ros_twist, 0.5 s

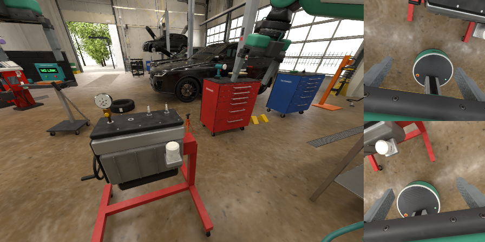R 475 -387 268, 20 6 -98, -16 -98 -10, 110. L 613 235 337, 0 0 -100, 0 -100 0, 110. Camera 140 -30 336, 84 -28 -47, -32 -95 0

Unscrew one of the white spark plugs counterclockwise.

right_twist: {linear: {x: 0.008, y: -0.018, z: -0.169}, angular: {x: 0.49, y: -0.59, z: -0.19}}
right_gripper: {position: 0.110}
left_twist: {linear: {x: 0.000, y: -0.002, z: 0.000}, angular: {x: 0.00, y: 0.00, z: 0.00}}
left_gripper: {position: 0.110}
